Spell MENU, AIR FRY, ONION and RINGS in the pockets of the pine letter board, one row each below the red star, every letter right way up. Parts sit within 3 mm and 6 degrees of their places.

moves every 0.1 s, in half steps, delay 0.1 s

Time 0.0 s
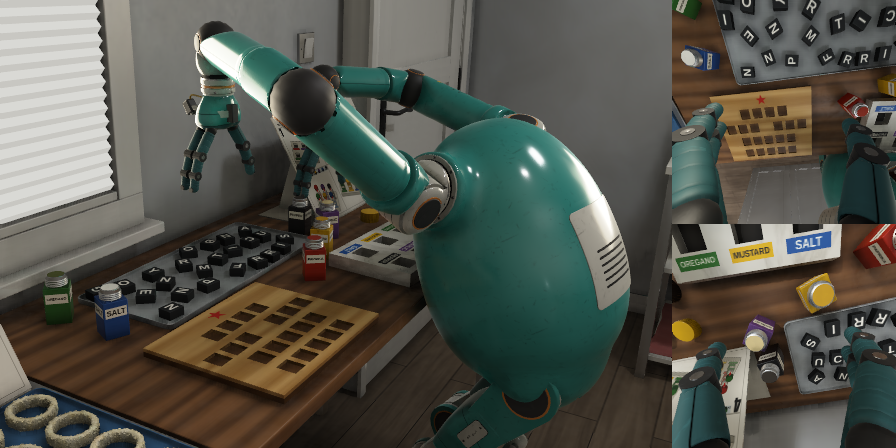C519 R495614653500600500438500422126t500425646i512574647m488574647e548566703 L450587569499600500562500578126t500575645i512426647m488426647e490543507

hold
B500501503
B500505509
B500511518
B499516528
B499521536
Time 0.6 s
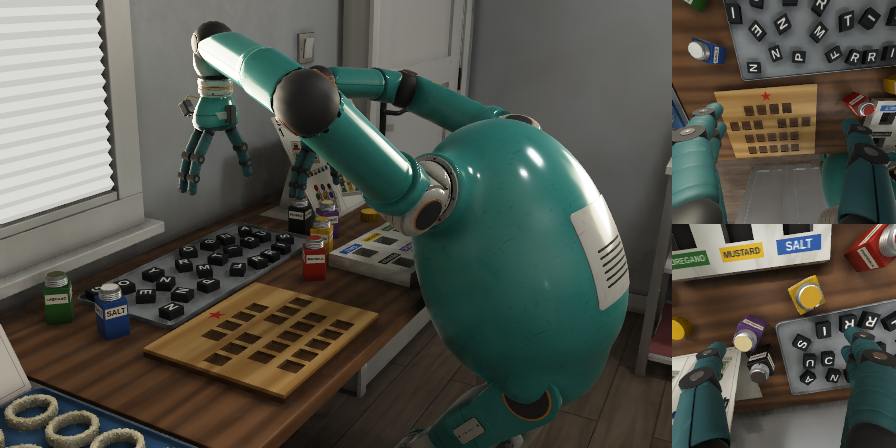C519 R491614648500600500441500419126t500425646i512574647m488574647e544566701 L449587562499600500559501580126t500575645i512426647m488426647e491543503

B498525544
B498528550
B498531556
B498534560
B497535563
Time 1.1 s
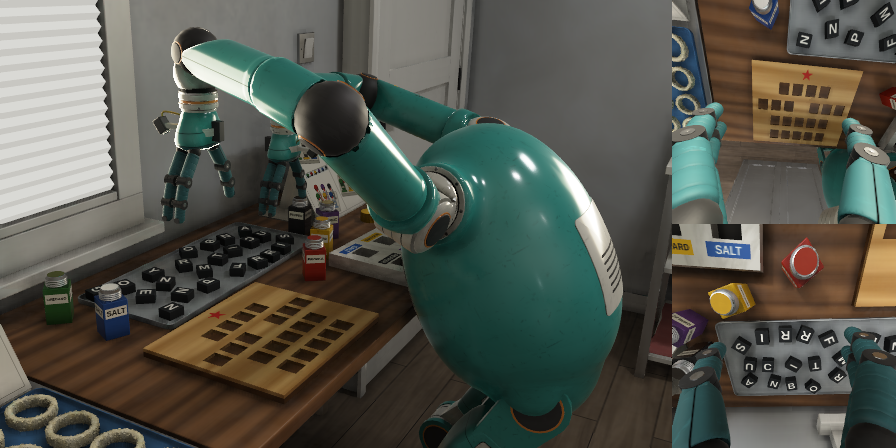C519 R476614621500600500455500411126t500425646i512574647m488574647e518566680 L449587529499600500546500589126t500575645i512426647m488426647e500543476

B497537566
B497536565
B497536564
B497535562
B498533558
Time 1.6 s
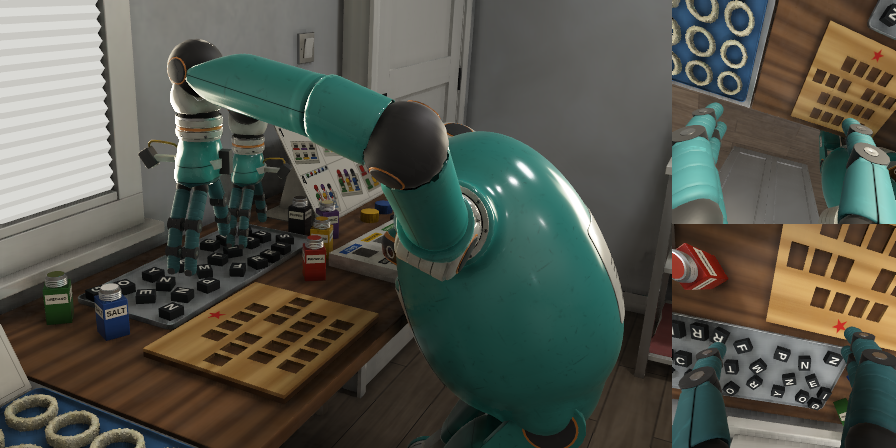C519 R461614572500600500480500402126t500425646i512574647m488574647e488566644 L459587476500600500520500598126t500575645i512426647m488426647e520543441

B498529553
B498526546
B499522539
B499518532
B499513524
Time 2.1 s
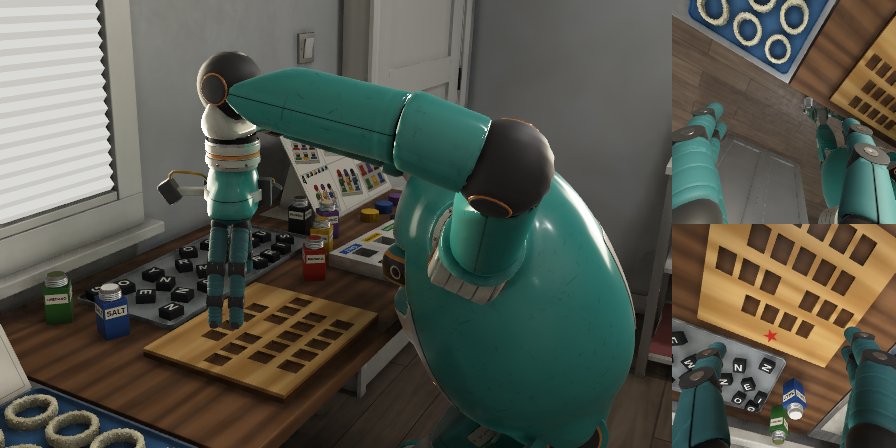C519 R459614537500600501498501400126t500425646i512574647m488574647e472566611 L474587442499600500502500600126t500575645i512426647m488426647e542543419

B500508514
hold
hold
hold
hold
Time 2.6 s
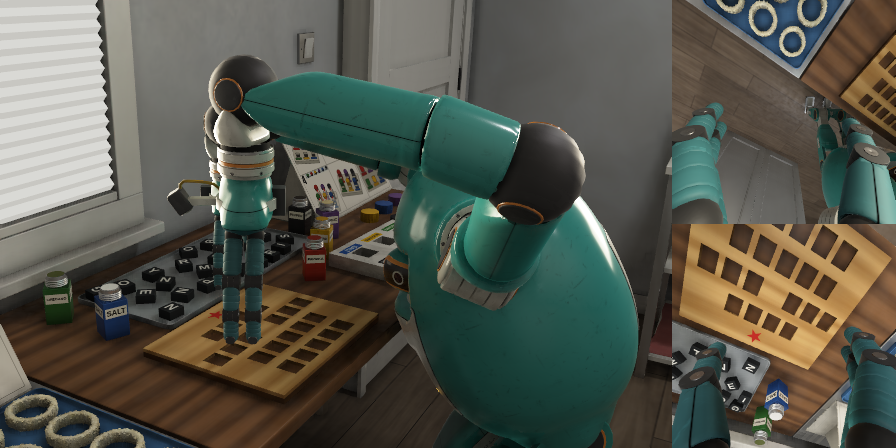C519 R459614531500600500501500400126t500425646i512574647m488574647e469566603 L478587437500600500499500600126t500575645i512426647m488426647e547543414

hold
R495500513t500505500i500495500m500495500
R487502533500498500500t500512500i500488500m500488500
R477506562498492499500
R469510587500488500500t500510499i500490499m500490499
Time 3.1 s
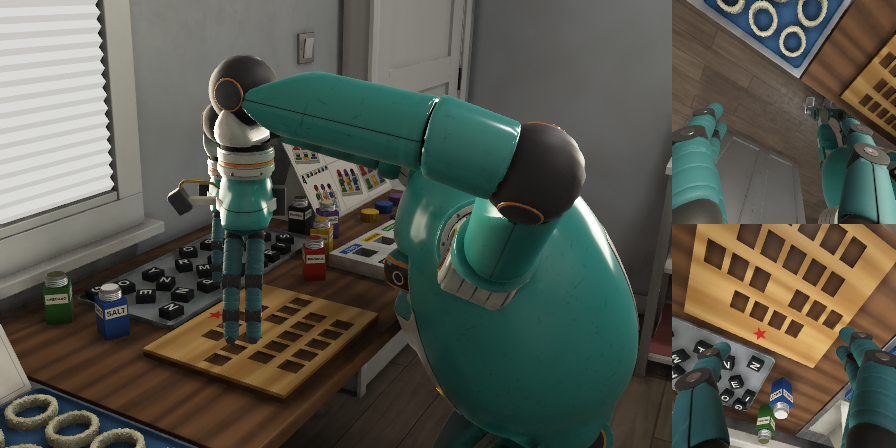C519 R457614535500600500503500400115t500433646i512565647m488565647e469567606 L478587436500600500499500600126t500575645i512426647m488426647e547543414

R461514609500486500500t500507500i500489500m500489500
R456518620500484500500t500506500i500489500m500489500e529516600
R455522624500482500500t500505500i500488500m500488500e537512597
R455526622500482500500t500506500i500489500m500489500
R455530622502482501500t500507500i500488500m500488500
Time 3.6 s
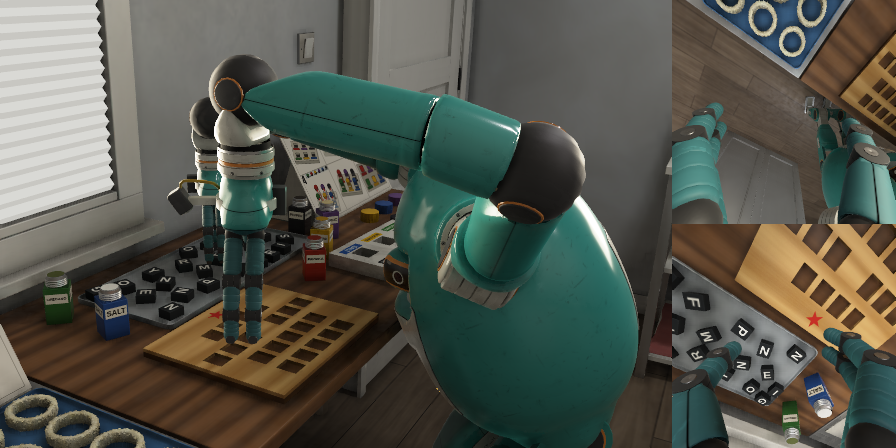C519 R446619566500600499517499402089t500444646i512549647m488549647e475572631 L478587437499600500499500600126t500575645i512426647m488426647e547543414

R455536622502482501500t500508500i500488500m500488500
R456534614502484501500t500509500i500488500m500488500
R463536604502486501500t500509500i500488500m500488500
R475538574t500509500i500495500m500495500
R484538545500496500500t500509500i500495500m500495500
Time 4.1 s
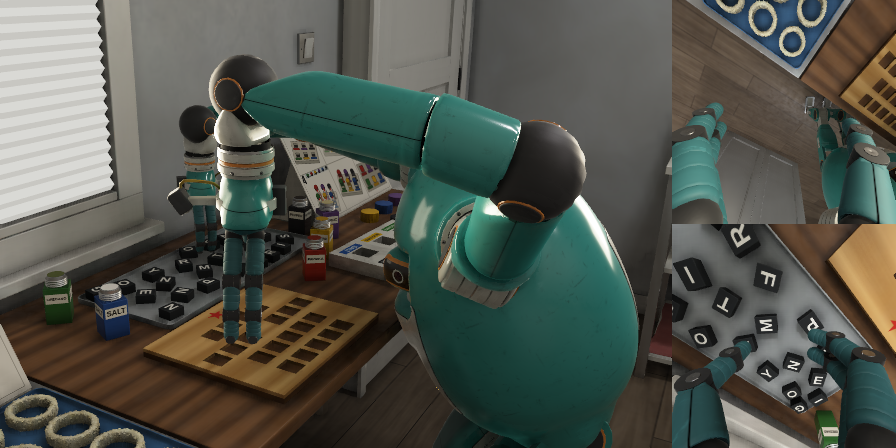C519 R435629596500600500531500405060t500456646i512533647m488533647e485577649 L478587437500600500499500600126t500575645i512426647m488426647e547543414

R493532519t500511500i500497500m500497500e507506509
R499522504t500501500i500498500m500498500
R501510498t500503499i500495499m500495499
Rt500504500i500499500m500499500
R500502500
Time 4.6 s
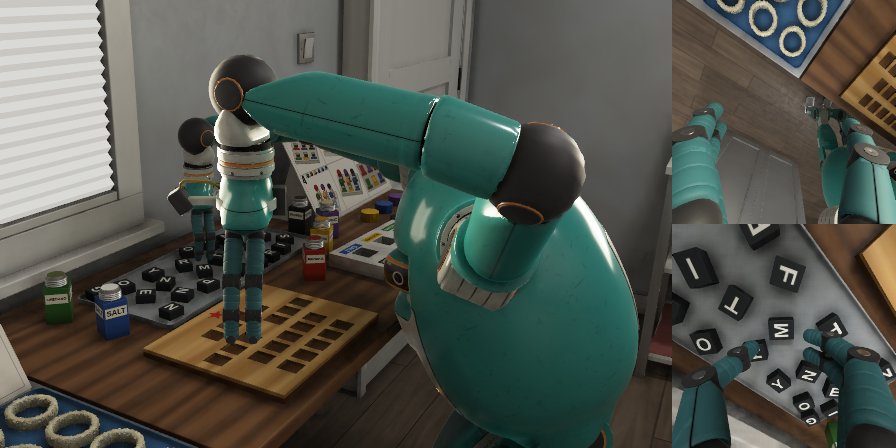C519 R434635600500600500532500405049t500463646i512529647m488529647e487579651 L478587436500600500499500600126t500575645i512426647m488426647e547543414

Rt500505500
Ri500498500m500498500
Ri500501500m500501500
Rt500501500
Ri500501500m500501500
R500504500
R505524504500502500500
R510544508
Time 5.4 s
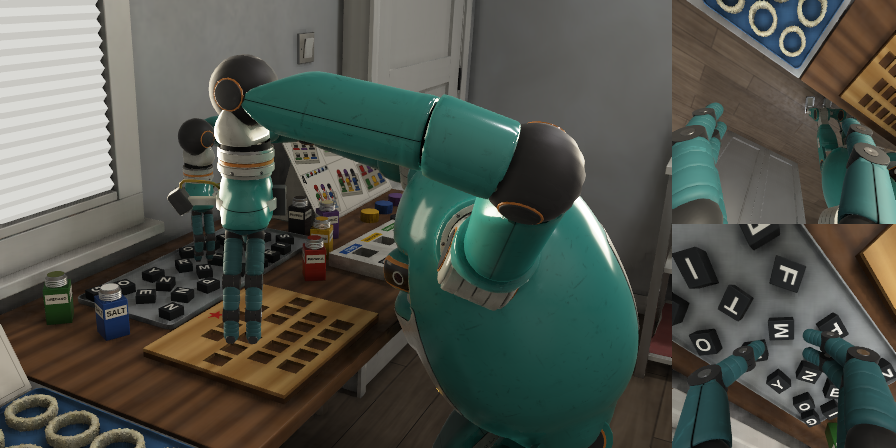C519 R434635600500600500532500405042t500470646i512529647m488529647e487580651 L478587437500600500499500600126t500575645i512426647m488426647e547543414

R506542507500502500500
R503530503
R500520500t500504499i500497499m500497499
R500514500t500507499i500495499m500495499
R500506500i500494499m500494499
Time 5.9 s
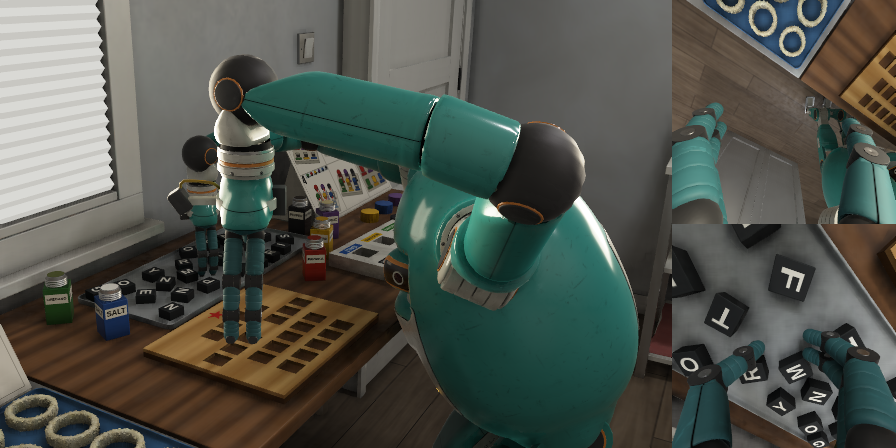C519 R435644601500600500531500405042t500470646i512529647m488529647e488583653 L478587437500600500499500600126t500575645i512426647m488426647e547543414

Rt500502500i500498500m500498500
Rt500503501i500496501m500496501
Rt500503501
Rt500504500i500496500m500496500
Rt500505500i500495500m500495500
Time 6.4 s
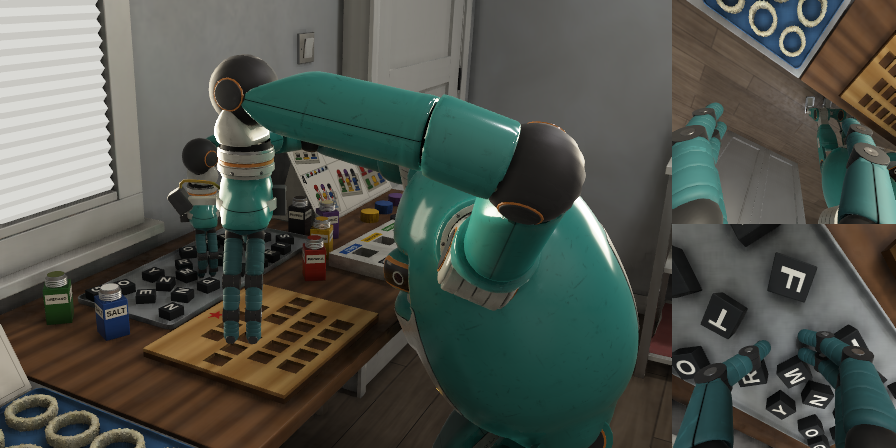C519 R435645601500600500531500405028t500477645i512522647m488523647e488584653 L478587437500600500499500600126t500575645i512426647m488426647e547543414

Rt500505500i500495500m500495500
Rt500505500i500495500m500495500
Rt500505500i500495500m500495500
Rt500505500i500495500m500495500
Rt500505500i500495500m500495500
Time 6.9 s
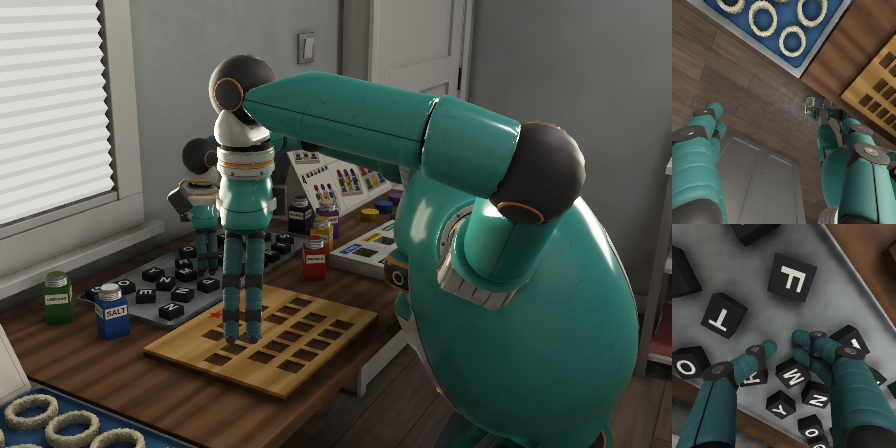C519 R435645601500600500531500405015t500484645i512516647m488516647e488584653 L478587437500600500499500600126t500575645i512426647m488426647e547543414

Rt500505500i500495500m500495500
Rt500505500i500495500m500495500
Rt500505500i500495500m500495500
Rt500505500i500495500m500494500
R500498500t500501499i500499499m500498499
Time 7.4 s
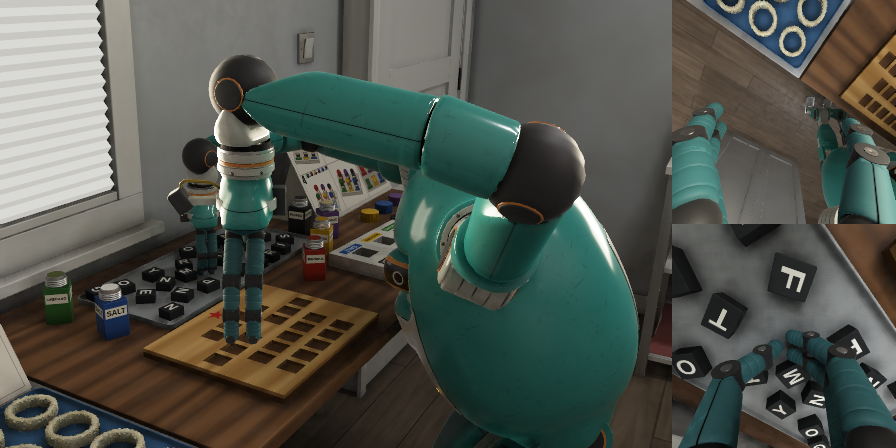C519 R435645601500600500531500405002t500491645i512510647m488510647e488584653 L478587437500600500499500600126t500575645i512426647m488426647e547543414

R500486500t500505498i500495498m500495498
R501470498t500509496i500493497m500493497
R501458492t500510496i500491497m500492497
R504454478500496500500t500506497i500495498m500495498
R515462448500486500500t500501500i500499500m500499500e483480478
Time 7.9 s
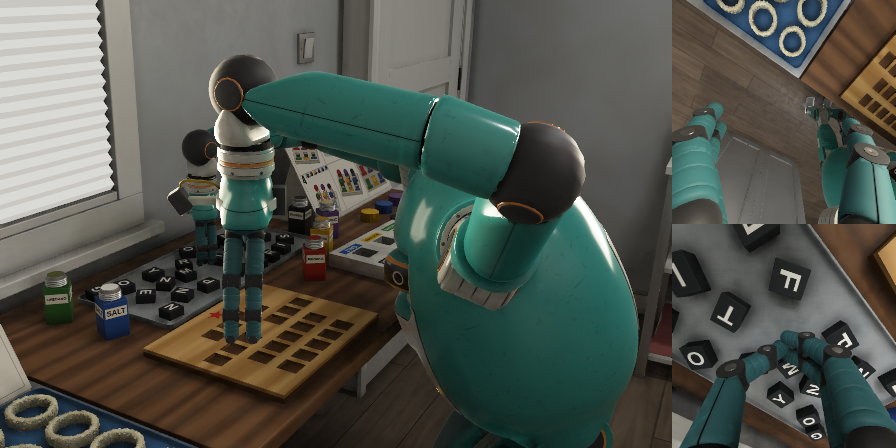C519 R435639601500600500531500405000t500497644i512504646m488504646e488582653 L478587437500600500499500600126t500575645i512426647m488426647e547543414

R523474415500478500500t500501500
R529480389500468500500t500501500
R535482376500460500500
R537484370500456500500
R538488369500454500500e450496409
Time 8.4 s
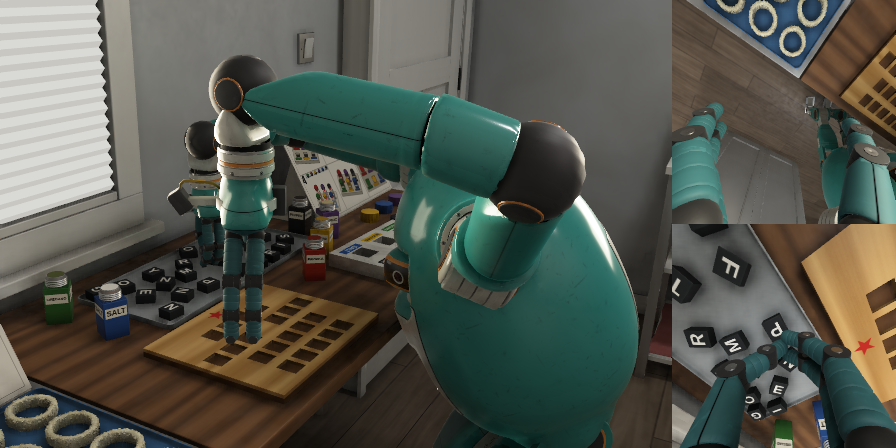C519 R442632577500600500553500415000t500496645i512505646m488505646e479579641 L478587437500600500499500600126t500575645i512426647m488426647e547543414

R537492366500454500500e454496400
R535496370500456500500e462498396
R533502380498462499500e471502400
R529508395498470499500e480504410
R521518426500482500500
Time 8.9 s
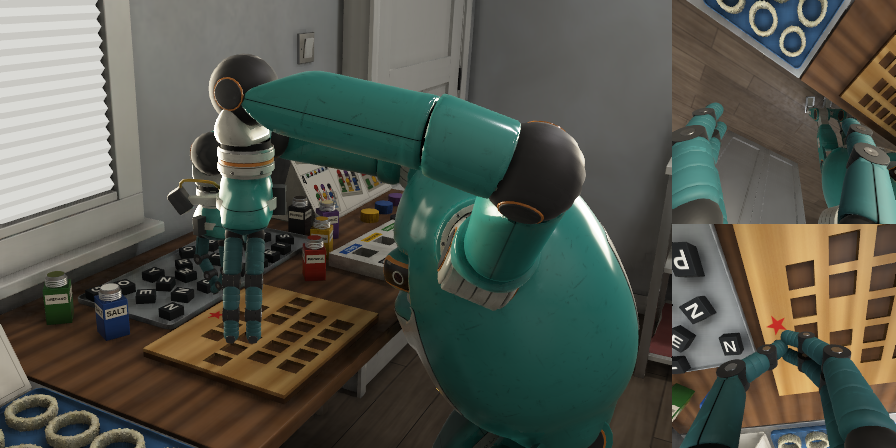C519 R451630542500600500582500443000t500496645i512505646m488505646e468579614 L478587436500600499499501600126t500575645i512426647m488426647e547543414

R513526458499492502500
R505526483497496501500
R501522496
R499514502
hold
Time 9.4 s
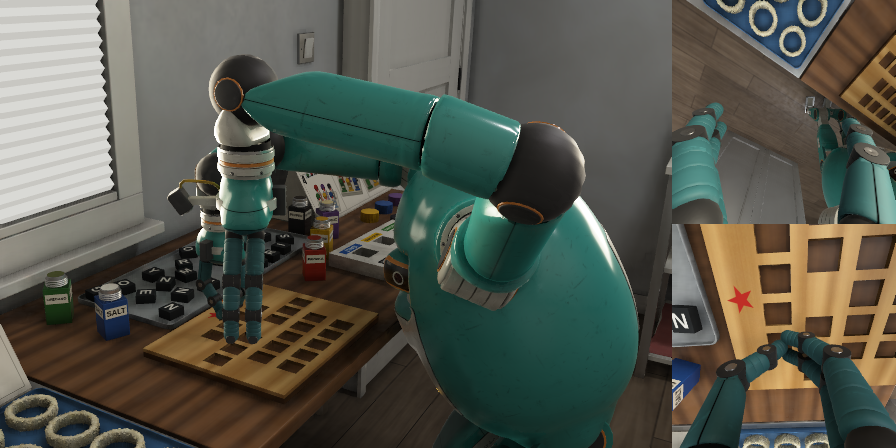C519 R454636531500600500587500451000t500496645i512505646m488505646e466582604 L478587437500600500499500600126t500575645i512426647m488426647e547543414

hold
R500500500
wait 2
R495496513t500499500i500501500m500501500
R488492530500502500500t500489501i500510501m500510501
R476486555500504500500t500480501i500518501m500517501
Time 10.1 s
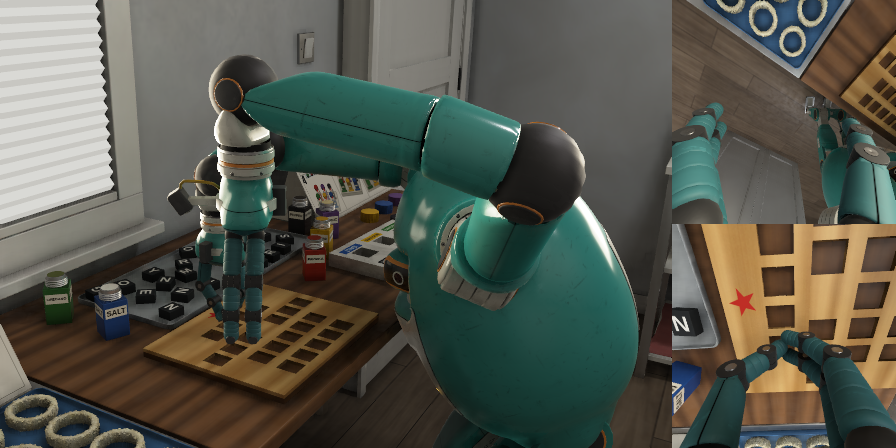C519 R454636533500600500587500451000t500495645i512505646m488505646e466582605 L478587436500600500499500600126t500575645i512426647m488426647e547543414

R464480578500508500500t500477500i500522500m500522500
R455476601500510500500
R452476614501512498500e528482587
R450480618503512499500
R448484619502512501500
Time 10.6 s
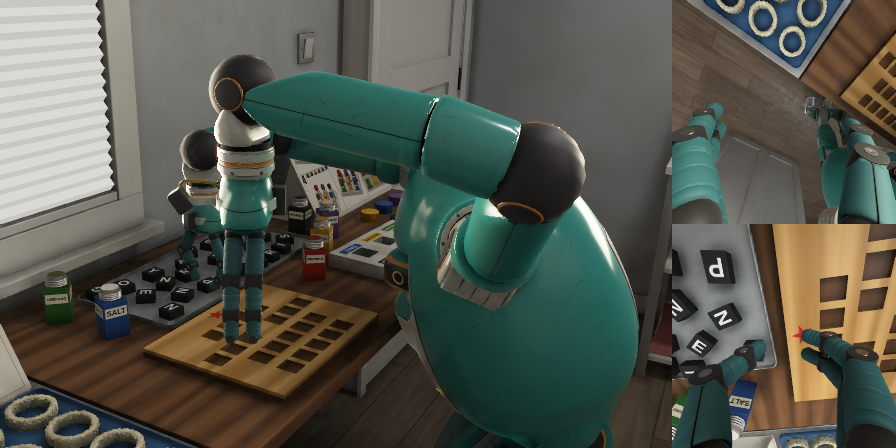C519 R443630558500600499583499444039t500471645i512528646m488528646e471580624 L478587437499600500499500600126t500575645i512426647m488426647e547543414

R447488621500514500500
R449490617500512500500
R452496610502510501500e529492546
R461502592502508501500
R473512562502506501500
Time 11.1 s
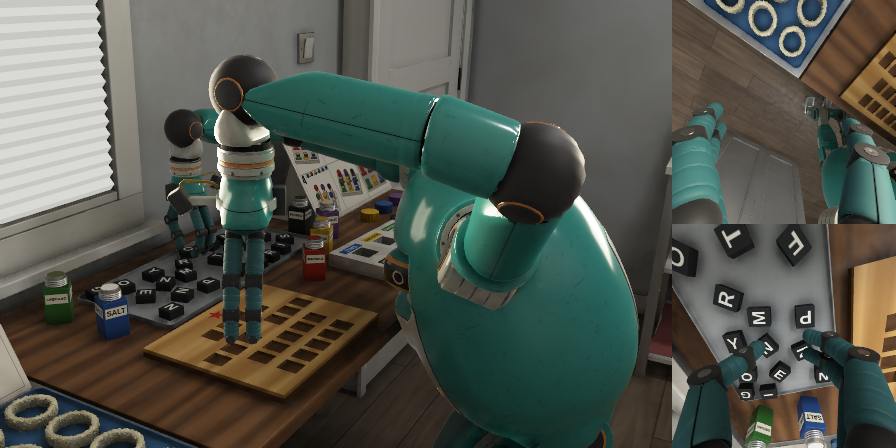C519 R430628589500600500576500435041t500471645i512528646m488528646e480578641 L478587437500600500499500600126t500575645i512426647m488426647e547543414

R483524538
R491526516
R499520504
R501510498
R501504498
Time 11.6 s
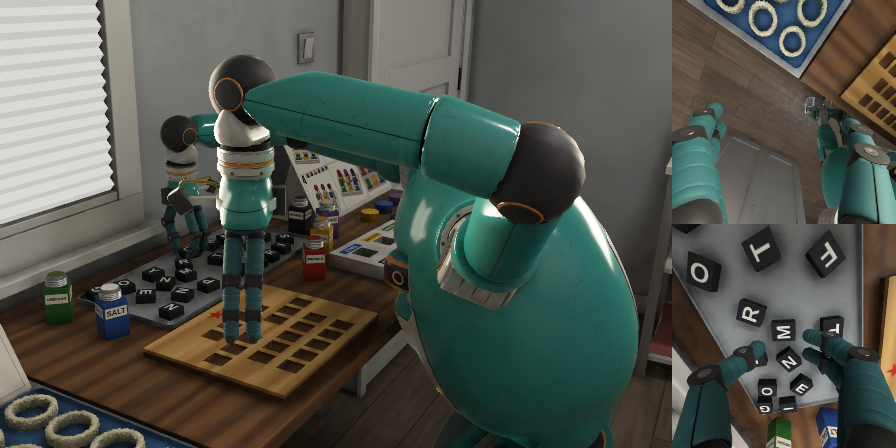C519 R426633596500600500575500434041t500470645i512528646m488528646e482580645 L478587437500600500499500600126t500575645i512426647m488426647e547543414

hold
R500502500
hold
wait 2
R502524501500502500500
R503548499
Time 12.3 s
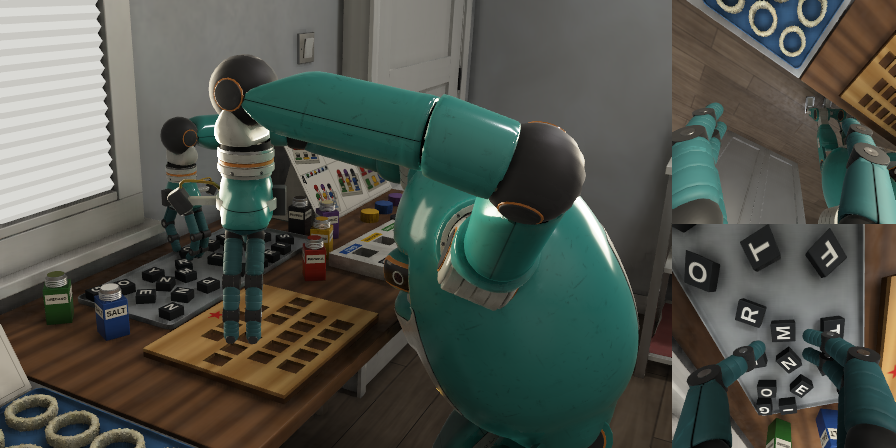C519 R426633596500600500575500434041t500470645i512528646m488528646e482581645 L478587437500600500499500600126t500575645i512426647m488426647e547543414

R502552501
R500538500t500502500i500498500m500498500
R500526500t500503500
R500516500i500497500m500497500
R500508500t500504500i500496500m500495500
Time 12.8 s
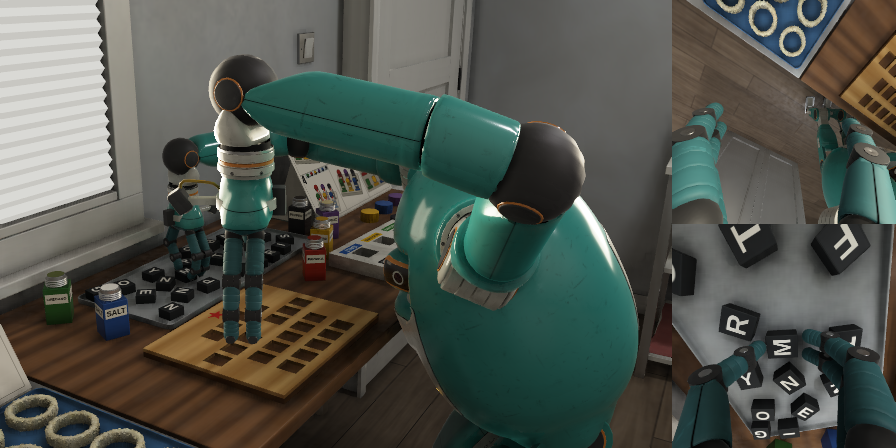C519 R427644596500600500574500433038t500472645i512527646m488527646e482586645 L478587437500600500499500600126t500575645i512426647m488426647e547543414

Rt500504500i500496500
Rt500504500i500496500m500495500
Rt500501500i500499500m500499500
Rt500506498i500496499m500496499
Rt500510497i500493498m500493498
Rt500511497m500492498
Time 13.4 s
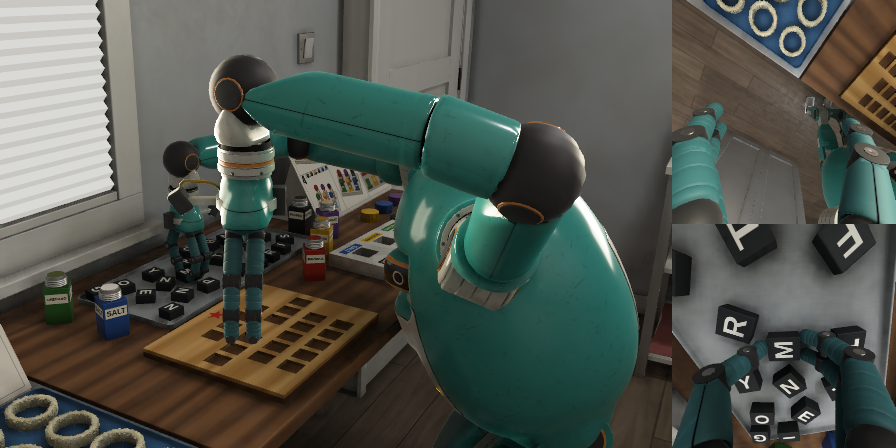C519 R427645596500600500575500433033t500475645i512524647m488524647e482586645 L478587437500600500499500600126t500575645i512426647m488426647e547543414

R500498500t500511497i500492498m500491498
R500486500
R501470498i500491498
R503458493
R507454481e500474496
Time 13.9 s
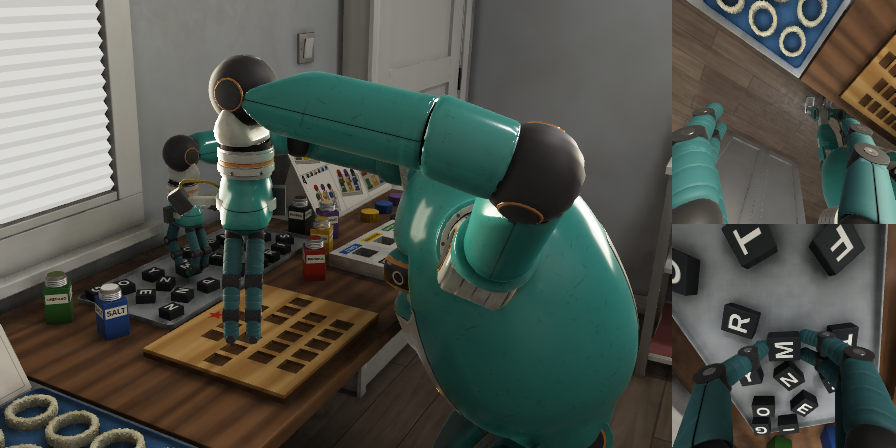C519 R427642596500600500574500433031t500476645i512524646m488524647e482585645 L478587437500600500499500600126t500575645i512426647m488426647e547543414

R519462454500496500500e490478483
R531472424498494499500e481486471
R543480399498490499500e472492457
R550480382500488500500
R554484377501486498500
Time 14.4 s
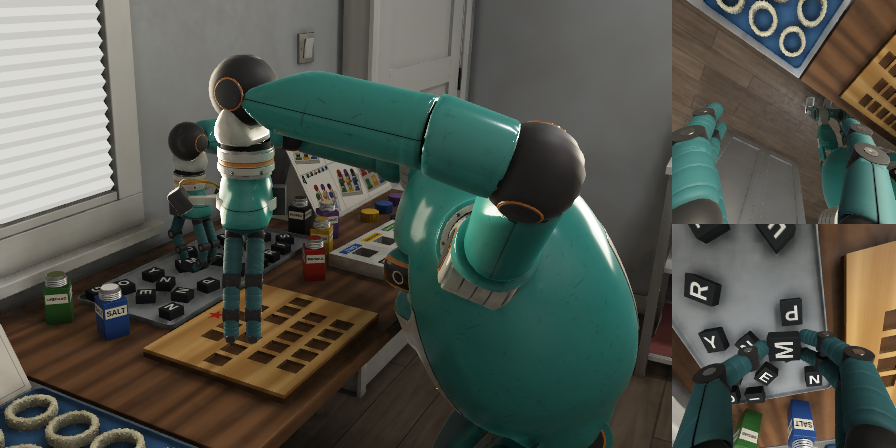C519 R433633580500600500577500437031t500476645i512524646m488524647e478580639 L478587437500600500499500600126t500575645i512426647m488426647e547543414

R553486375500486500500
R554492377500486500500e467494416
R553496379498486499500e472492413
R549500388498488499500
R541506404500492500500
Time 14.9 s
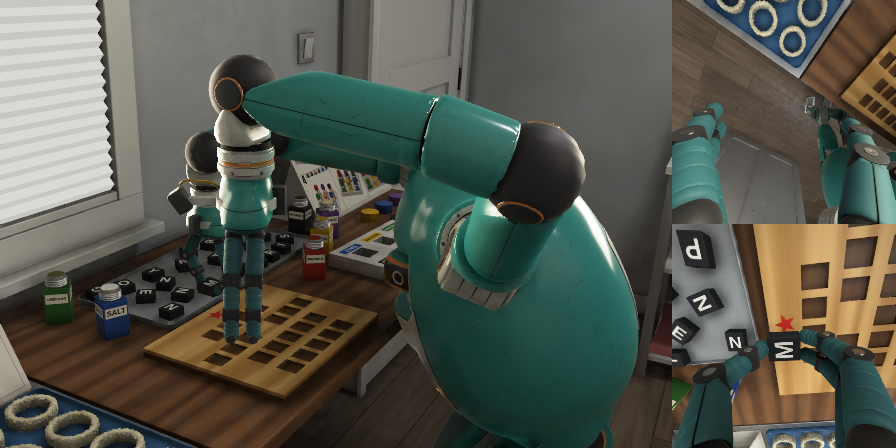C519 R449630544500600500586500448031t500476645i512524646m488524647e469579617 L478587437500600499499501600126t500575645i512426647m488426647e547543414

R529516434500496500500
R517528464498498499500
R506528485
R501522496
R500512500
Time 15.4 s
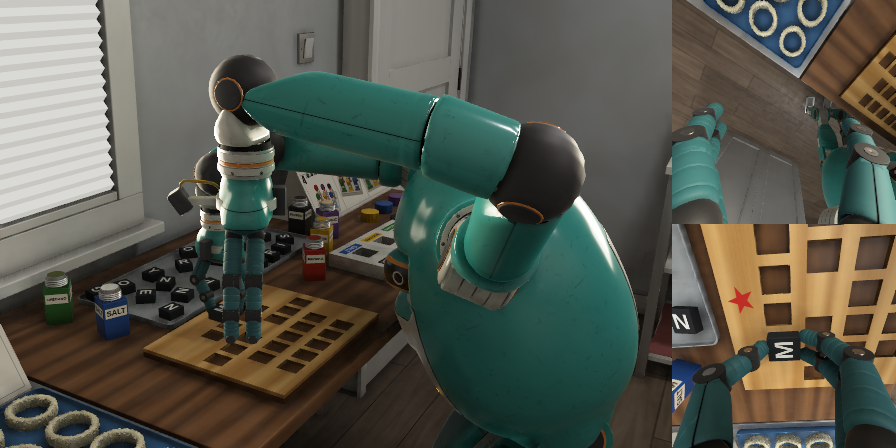C519 R454635531500600500587500451031t500476645i512524646m488524647e466582604 L478587437500600500499500600126t500575645i512426647m488426647e547543414

hold
R500500500
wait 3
R492506499500498500500
R486514498
R488518493
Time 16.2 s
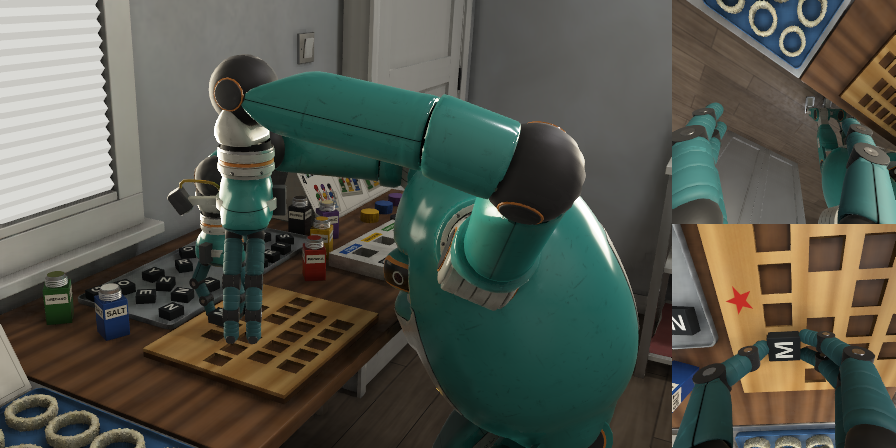C519 R454637531500600500587500451031t500476645i512524646m488524647e466583604 L478587437500600500499500600126t500575645i512426647m488426647e547543414

R491518490
R493518491
R496518494
R499514497
R500510500t500508498i500494498m500493498
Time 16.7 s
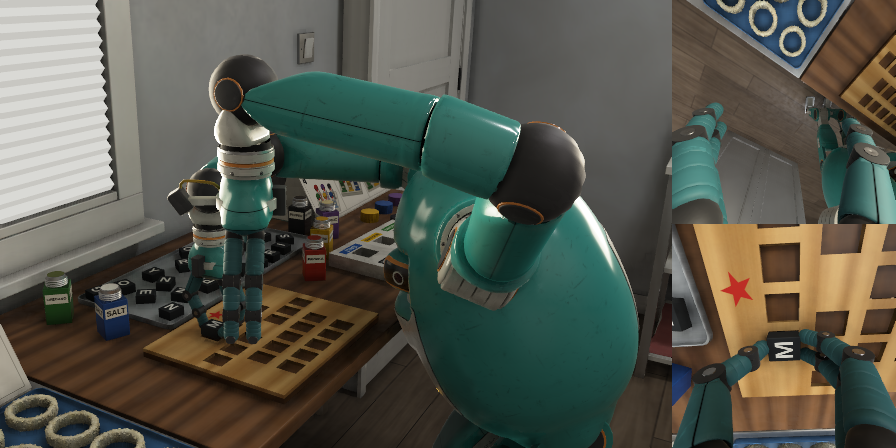C519 R451642529500600500587500452031t500476645i512524646m488524647e466586602 L478587437500600500499500600126t500575645i512426647m488426647e547543414

Rt500503499i500498499m500498499
R500500500t500499500i500501500m500501500
Rt500498500i500502500m500502500
R500498500t500497500i500503500m500503500
Rt500497500i500503500m500503500
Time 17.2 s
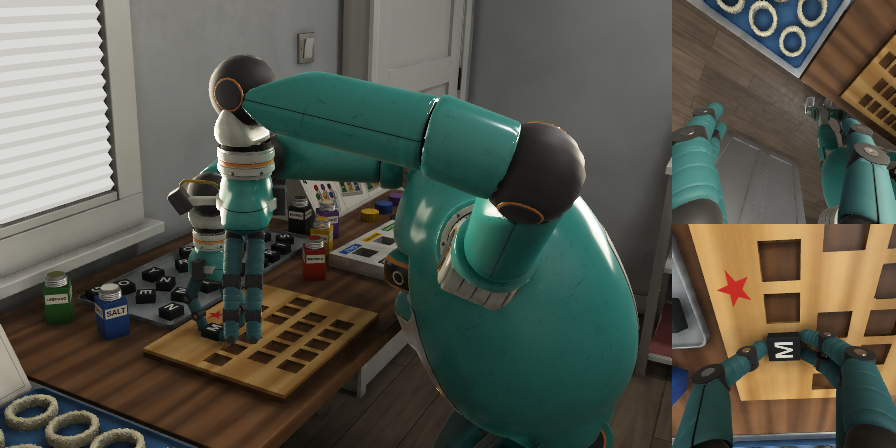C519 R451643529500600500587500452035t500474645i512526646m488525647e466586602 L478587437500600500499500600126t500575645i512426647m488426647e547543414

Rm500503500
hold
Rt500499500
R500498500
R500486500
R499472502
R493464506500498500500
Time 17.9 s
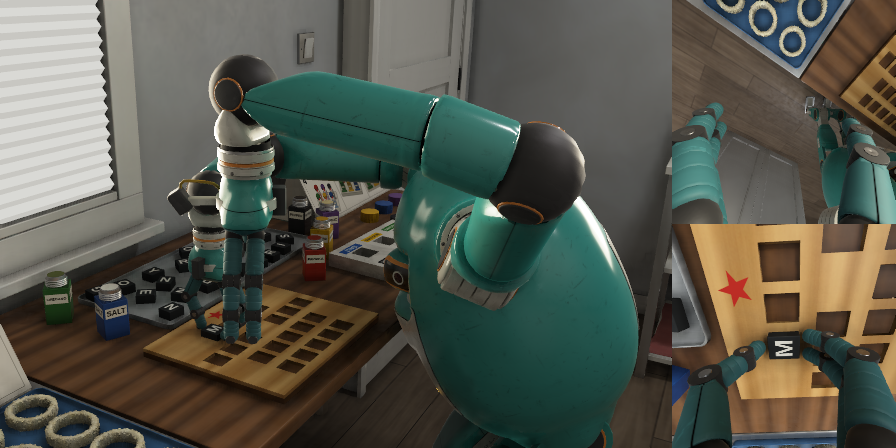C519 R451642529500600500587500452041t500471645i512528646m488529647e466586602 L478587437500600500499500600126t500575645i512426647m488426647e547543414

R483462515500494500500e503474510
R461470538502486501500e504480527
R441480562502474501500e505488541
R423490579500462500500e507498548
R413492588500454500500e510496549
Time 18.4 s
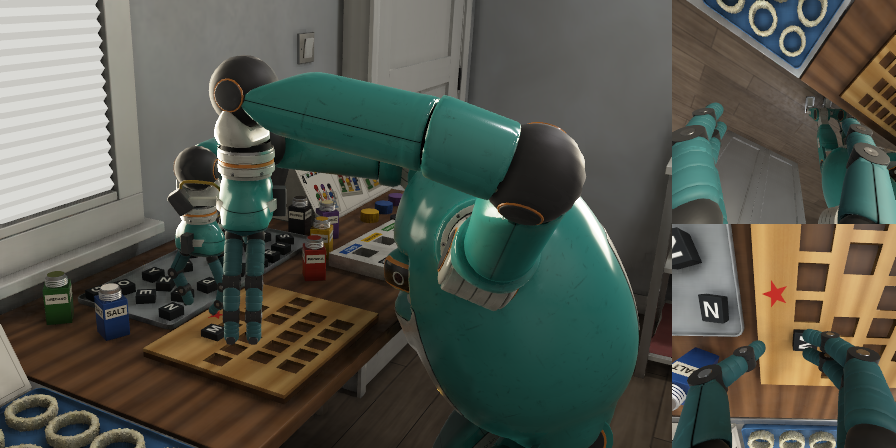C519 R444633537500600500592500462041t500471645i512528646m488529647e467581607 L478587436500600500499500600126t500575645i512426647m488426647e547544414

R409498593500450500500
R409502593500448500500
R416508587502454501500
R430510573501466503500
R450520549501478503500
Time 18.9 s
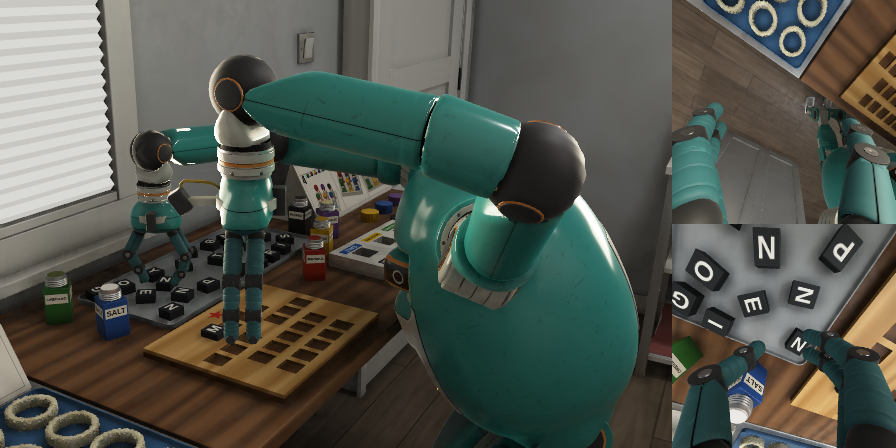C519 R420633561501600500600499505041t500471645i512528646m488529647e468582616 L478587437500600500499500600126t500575645i512426647m488426647e547543414

R471528529501488503500
R488528513
R497518503500498500500
R501510498
R501506498
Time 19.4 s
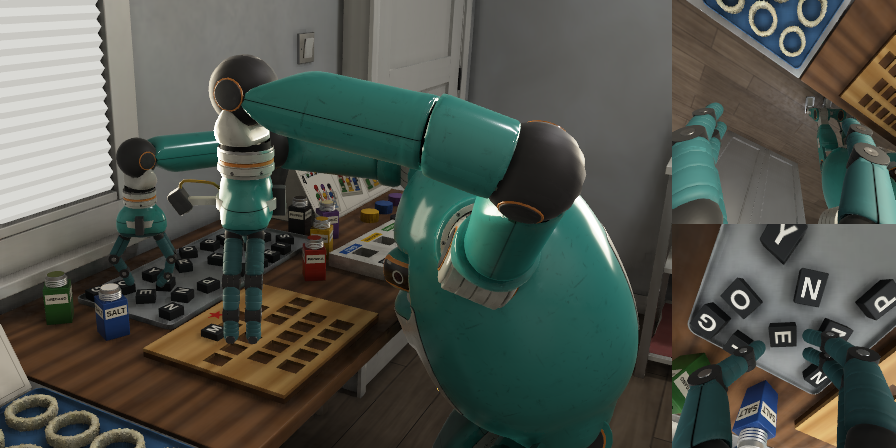C519 R412638569500600500599500516041t500471645i512528646m488529647e468585617 L478587437500600500499500600126t500575645i512426647m488426647e547543414

hold
hold
hold
R497514501500502500500
R497526503500504500500
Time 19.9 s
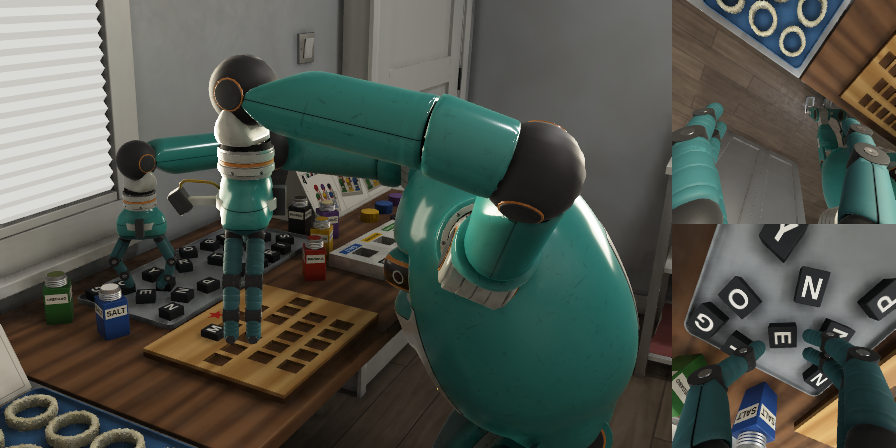C519 R412639569500600500599500516041t500471645i512528646m488529647e468585617 L478587437500600500499500600126t500575645i512426647m488426647e547543414

R499530504t500503499i500497499m500497499
R499524502t500503500i500497500m500497500
R500516500t500504500i500496500m500495500
Rt500504501i500496501
Rt500504500i500496500m500495500
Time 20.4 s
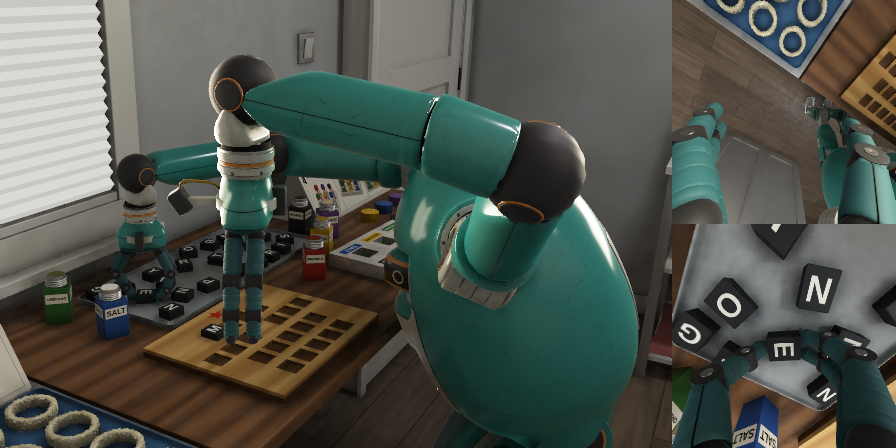C519 R412646569500600500599500514035t500474645i512525646m488525647e468589617 L478587437500600500499500600126t500575645i512426647m488426647e547543414

Rt500501500i500499500m500499500
Rt500504499i500497499m500496499
Rt500508497i500494498m500494498
Rt500511497i500492498m500492498
R500498500
R500484500t500511497i500492498m500491498
R500468500500502500500
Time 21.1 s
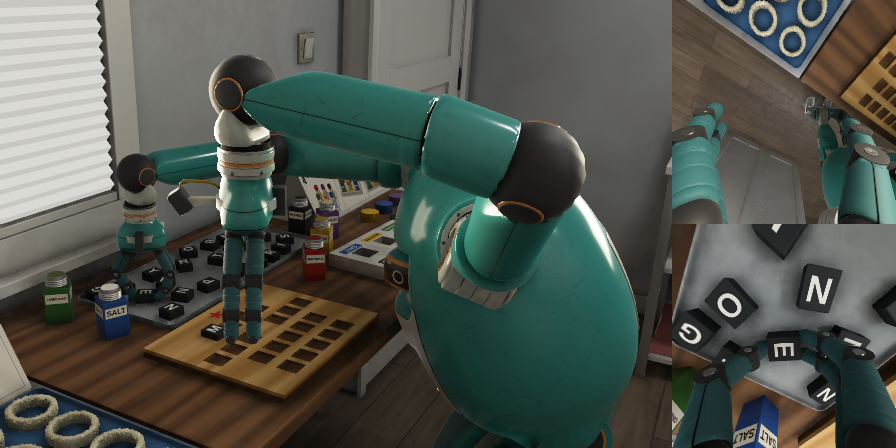C519 R412645569500600500599500514031t500475645i512524646m488524647e468589617 L478587437500600500499500600126t500575645i512426647m488426647e547543414

R504458495500508500500
R512458492500518500500e501472503
R522470483500540500500
R531482476500560500500
R535488471500574500500
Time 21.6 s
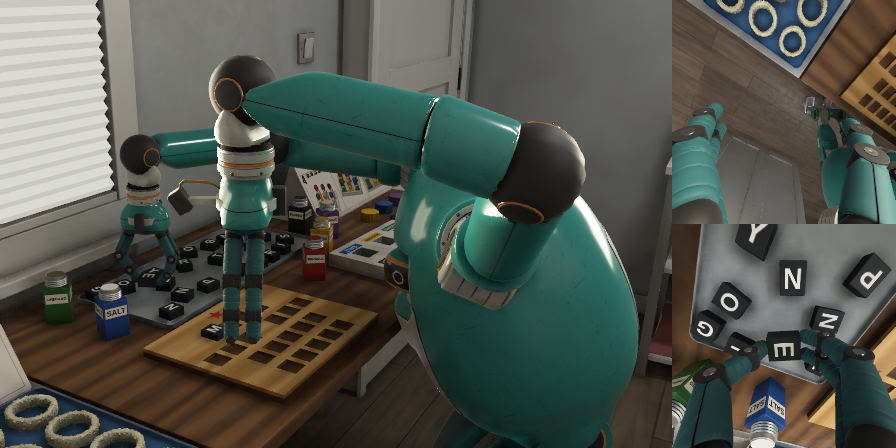C519 R415636567500600500600500492031t500476645i512524646m488524647e469583618 L478587437500600500499500600126t500575645i512426647m488426647e547543414

R535490473500580500500
R534494475500582500500e501490503
R531494476498582499500e501490503
R530494478498584499500e500494500
R529494477498584499500e498494495
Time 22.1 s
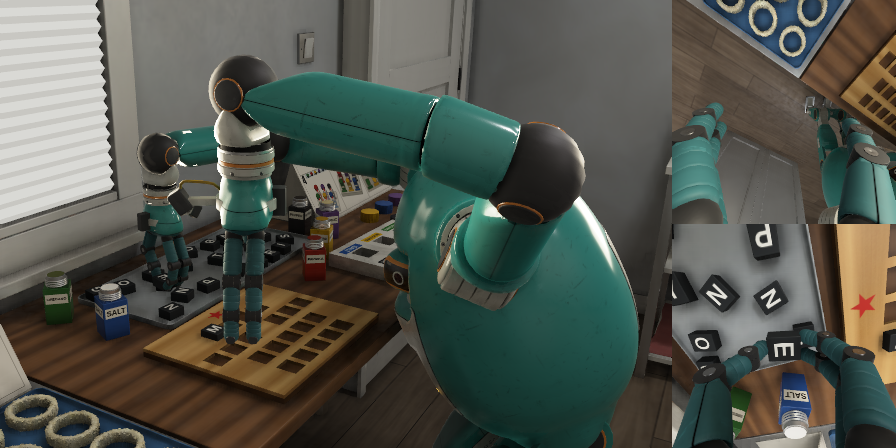C519 R424634560499600500573501432031t500476645i512524646m488524647e469582619 L478587437500600500499500600126t500575645i512426647m488426647e547543414

R529496477499584497500e500494496
R529496477499582497500
R528496479500582500500
R527498481500582500500
R526496478500584500500
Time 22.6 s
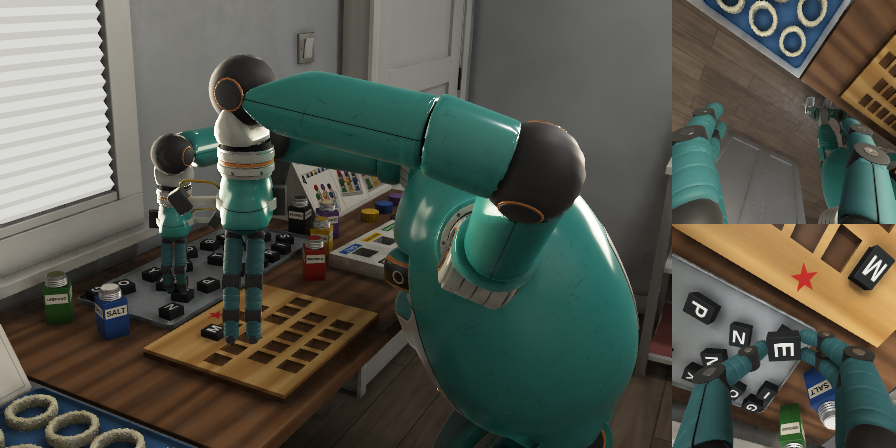C519 R432633554500600500497500400031t500476645i512524646m488524647e469580618 L478587437500600500499500600126t500575645i512426647m488426647e547543414

R528498479499584497500e499490493
R528498479498584499500
R527498481500584500500
R528498479500584500500
R528500479501582498500
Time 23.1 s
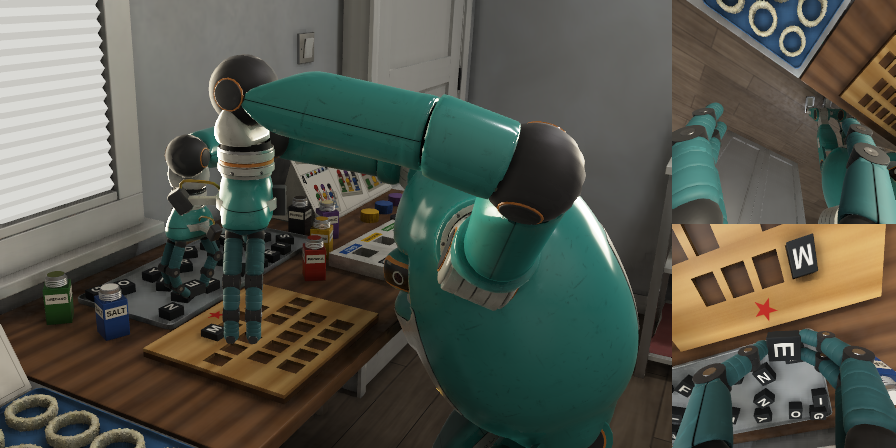C519 R440632548500600500427500432031t500476645i512524646m488524647e469579616 L478587437500600500499500600126t500575645i512426647m488426647e547543414

R530500478501582498500e498492488
R531500476500582500500e499486487
R532500474498582499500e499486487
R535500473498582499500e498492484
R536504476500578500500e497496481
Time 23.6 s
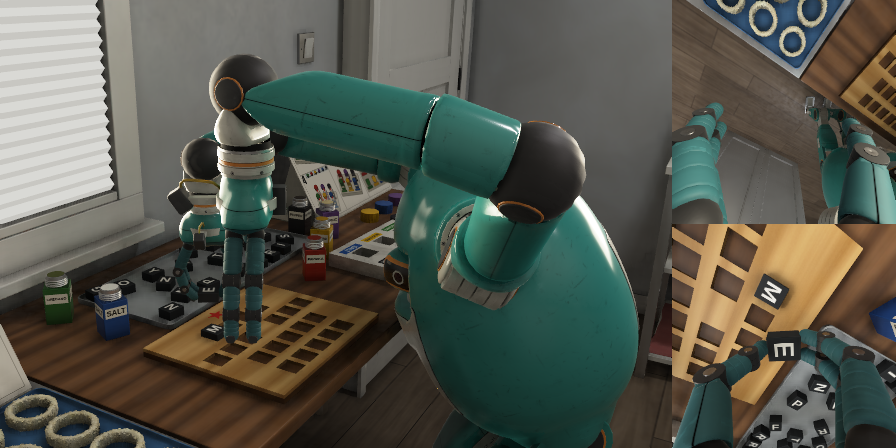C519 R447632542500600500400500494031t500476645i512524646m488524647e468576613 L478587437500600500499500600126t500575645i512426647m488426647e547543414

R532504474500570500500e498496484
R526516478498550499500e497502486
R519524486500532500500
R509528495500516500500
R503522499
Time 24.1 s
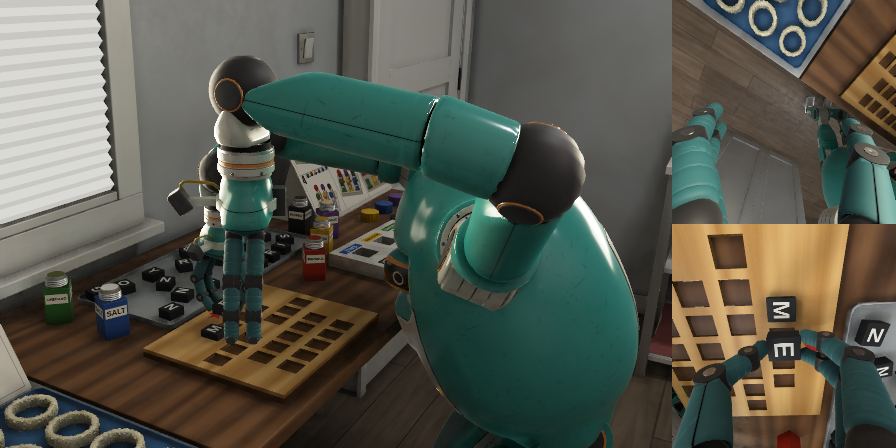C519 R455636536500600500413500549031t500476645i512524646m488524647e467576609 L478587437500600500499500600126t500575645i512426647m488426647e547543414

R500512500
R500504500
R500502500
hold
hold
